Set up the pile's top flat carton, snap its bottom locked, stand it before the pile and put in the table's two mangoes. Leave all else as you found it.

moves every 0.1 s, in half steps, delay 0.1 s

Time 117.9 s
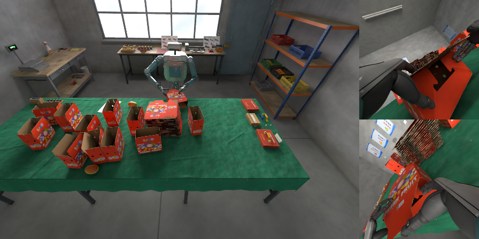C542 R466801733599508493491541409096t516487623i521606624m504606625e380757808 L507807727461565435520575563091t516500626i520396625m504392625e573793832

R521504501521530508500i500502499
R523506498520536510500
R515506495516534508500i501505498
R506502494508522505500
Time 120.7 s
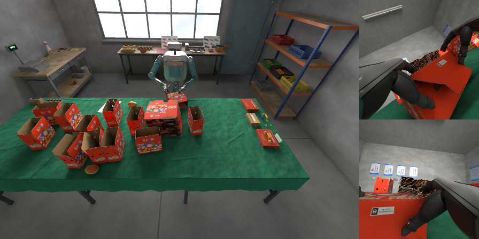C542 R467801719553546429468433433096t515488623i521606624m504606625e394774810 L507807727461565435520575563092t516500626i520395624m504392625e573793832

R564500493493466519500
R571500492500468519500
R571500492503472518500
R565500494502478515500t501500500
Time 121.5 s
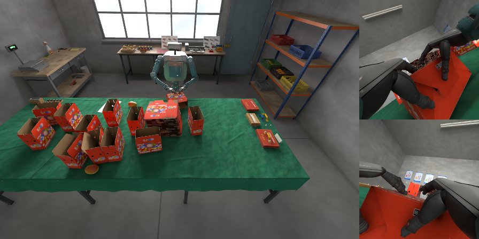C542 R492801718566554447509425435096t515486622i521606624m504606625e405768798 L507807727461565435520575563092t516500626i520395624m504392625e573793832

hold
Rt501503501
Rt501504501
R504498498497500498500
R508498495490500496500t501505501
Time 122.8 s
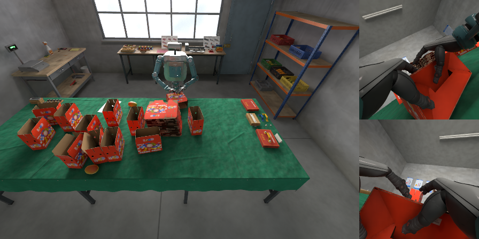C542 R497799715568546443508418443096t516491623i521606624m504606625e411769797 L508807727461565435519575563092t515500626i520395624m504392625e573793832

R503496492
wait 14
Rt500503501
hold
hold
hold
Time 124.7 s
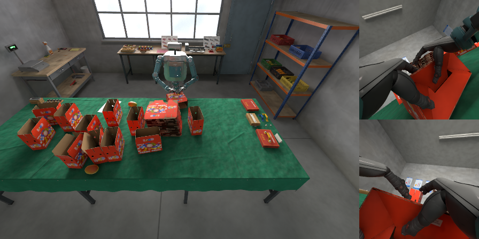C542 R497799714568546443508418443096t515489622i521606624m504606625e412769796 L507807727461565435520575563092t515500626i520395624m504392625e573793832

hold
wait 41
R497498508
R493496522 L499510502
R487494536 L500502504
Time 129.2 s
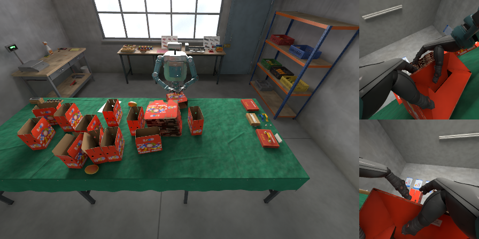C542 R497799715568546443508418443096t515491623i521606624m504606625e411769796 L507807727461565435520575563092t515500626i520395624m504392625e573793832

R481494549 L498492511
R474494560 L497474527
R470492564t500499500 L501460543t500498500i501504501m500504500
R462490561t500496500 L511456554
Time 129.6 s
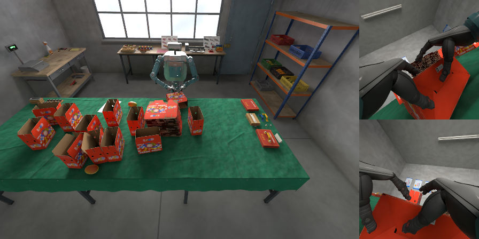C542 R492797726568546443507418443096t516492623i521606624m504606625e402771802 L507803731462566436520574564087t515500626i520401626m504396626e576792832

R462492554 L520464555t500498501i500501500m500502500
R474494531t500497500 L516478534t500508499i500495499m500502500e531488519
Le513494506
L500500500
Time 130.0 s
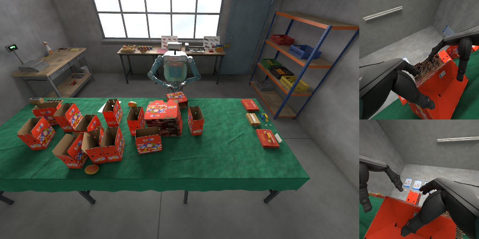C542 R486795735568545443507418444096t515488623i521606624m504606625e392771809 L510796740462566436520574564087t515503626i521403627m504399626e584790838

Lt500503499
hold
R495498504512504500500t500505501i500494501m500494500 L505500503507498507500t500495500i500501499m500505500
R486494510532512499500t500511501i500489501m500489500 L514500511520498517500t500489500i500507499m500510500
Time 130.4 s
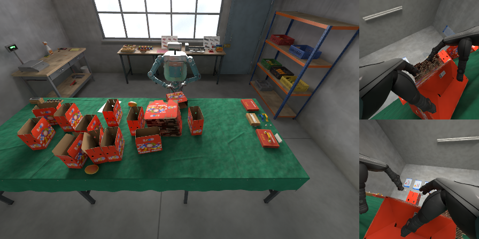C542 R486796735568546443507418443096t515488623i521606624m504606625e392771809 L510797740461567436520574565092t515507624i521400626m504399626e584790838

R481490519549516498500t500513501i500487501m500488500 L523498519531496526500t500488500m500511500
R475492525557518496500t500512501i500488500m500488500 L530500524537494531500t500490500i500505499m500511500
R471494524561522493500i500488500m500488500 L532502527541494533500t500490500i500507499m500512500
R468500525562526492500i500489500m500488500 L536502532541492533500t500496500i500511500m500505500e548468514
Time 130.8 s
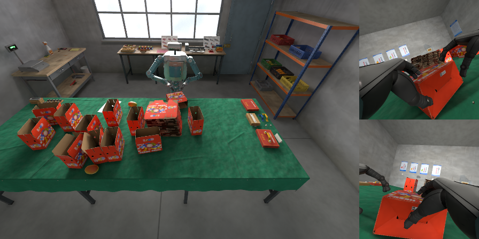C542 R481794739563562454496443418072t515503627i521589625m504591625e386767809 L515797744450571451504559581067t516493625i521409626m504413626e590787839

R467502526559526489500t500502498i500495500m500495500 L539504536539490532500t500497500i500510500m500505500e547468520
R464504524555524487500t500507499i500497500m500495500 L540506537539488532500t500497500i500504500
R463504522552522485500t500505500i500499500m500499500 L541508540538488533500
R464506520546520484500t500506500i500493499m500495499e476470504 L543508541538488533500t500487499i500507499m500505499
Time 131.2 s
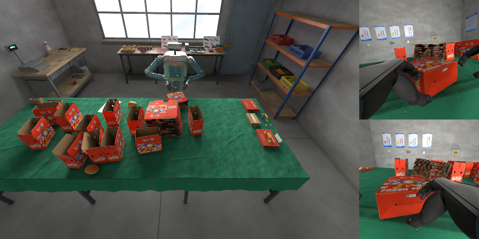C542 R474795745562573471477482404058t515508624i521581625m504582625e382759807 L522797753436569467486532594054t516488625i521419626m504419626e600780843

R463508517542518482500t500502500i500499500m500499500 L544510542537486531500t500499500i500502500m500501500
R463512514539514479500t500504500i500498500m500498500 L543512544537486531500i501499500m500499500
R464514513534510479500t501514498i500493499m500496499 L545514545536486532500
R463518510531506477500t500501500i500502500m500501500 L545514545535486531500
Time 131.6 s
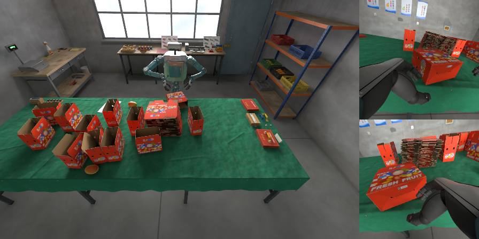C542 R466797749570570485465514407051t515513625i521578625m504579625e376754810 L531799762423560478473501596049t515485625i521421625m504421626e608772851

R465520507529500476500 L542516545535484531500
R466522505529494473500 L541516544534484533500
R468522501527490472500t500498500 L540516542532484532500
R475520498523490474500 L535514534530486528500
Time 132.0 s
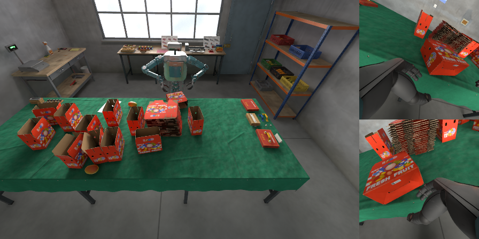C542 R460801751582558500472540413052t515514625i521580625m504580625e370750815 L540802772413545482466470589051t515486625i522420625m504420626e615761859

R479516496519488477500 L527514529525490525500
R482518496520488479500 L525512525522492521500
R484518492520486479500e509510494 L523512524522490521500
R488516493523484479500e517540499 L521512523522490521500
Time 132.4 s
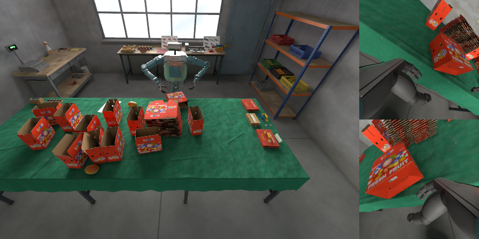C542 R455804751589542514487556418052t515514624i521580625m504581625e369745815 L546804778407532482466448579051t515486625i522420625m504420626e620750861

R488516493524482477500e523552498 L518512523522492521500
R489520491531476477500 L521514523525490525500
R490524486538470474500 L523516524530488528500
R495514490530476479500 L517512518524492522500
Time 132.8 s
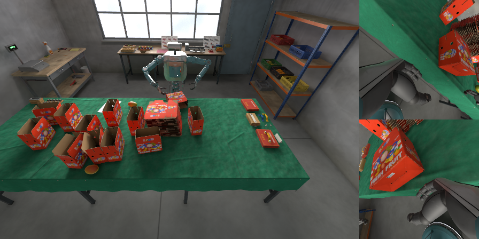C542 R453807750591522535509572431052t515514624i521580625m504581625e374754813 L550806783404519479472430565051t515486625i522420625m504420626e624738855

R498506496514488490500
hold
R499500502 L501498503500500500500
hold
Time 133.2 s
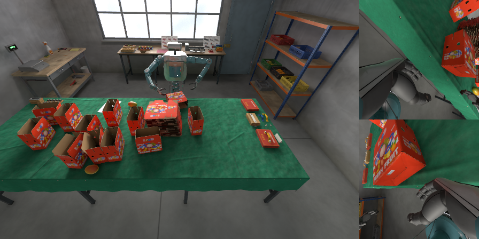C542 R452808749589512544520577440052t515514624i521580625m504581625e381759807 L551807785403514478475423559051t515486625i522420625m504420626e625731847

Le500502504
hold
L500500500
hold
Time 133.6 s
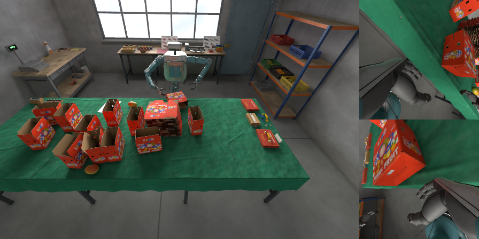C542 R452808749589512544520577440052t515514624i521580625m504581625e381759807 L551807785404514478475423559051t515486625i522420625m504420626e625730847

hold
B502500500
B509498500
B520496500
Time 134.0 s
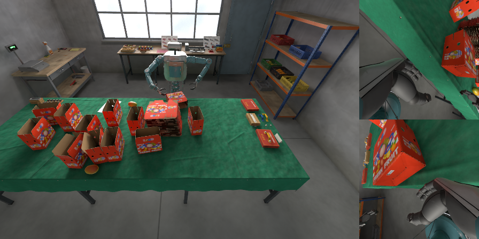C542 R452808749589512544520577440052t515514624i521580625m504581625e381759807 L551807784404514478475423559051t515486625i522420625m504420626e625731847

B532494500
B542492500
B550491500
B557489500
